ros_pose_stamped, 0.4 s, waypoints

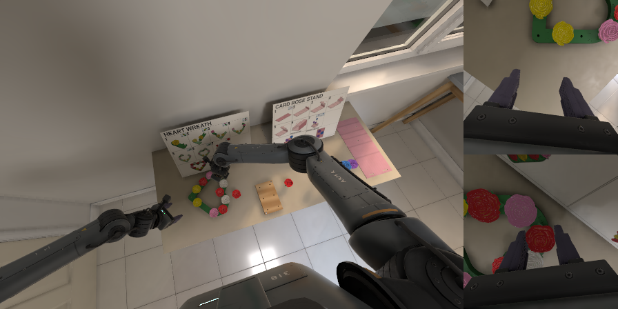R 432 -6 40, 8 9 -99, 72 -70 0, 44. L 309 237 109, 14 -25 -96, -87 -50 0, 66. Base. Camera 214 -16 892, 35 -10 -93, -28 -96 0
right_pose: {position: {x: 0.4317, y: -0.0065, z: 0.0399}, orientation: {x: -0.919, y: -0.389, z: -0.056, w: 0.025}}
right_gripper: {position: 0.0436}
left_pose: {position: {x: 0.3086, y: 0.2373, z: 0.1087}, orientation: {x: 0.857, y: -0.494, z: 0.125, w: 0.072}}
left_gripper: {position: 0.0658}
base: {forward: 0.0000, left: 0.0000, turn_left: 0.000}

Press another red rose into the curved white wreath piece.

right_pose: {position: {x: 0.4314, y: -0.0063, z: 0.0344}, orientation: {x: -0.919, y: -0.389, z: -0.056, w: 0.025}}
right_gripper: {position: 0.0338}
left_pose: {position: {x: 0.3085, y: 0.2374, z: 0.1087}, orientation: {x: 0.857, y: -0.494, z: 0.125, w: 0.072}}
base: {forward: 0.0000, left: -0.0002, turn_left: 0.000}
